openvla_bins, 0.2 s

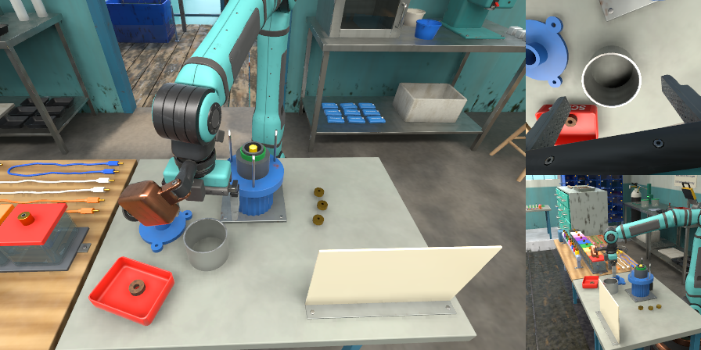R -117 74 585, -2 74 67, 100 6 -4, 110. Camera 582, 2 -75 -66

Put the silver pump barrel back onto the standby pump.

126 137 133 127 121 122 255
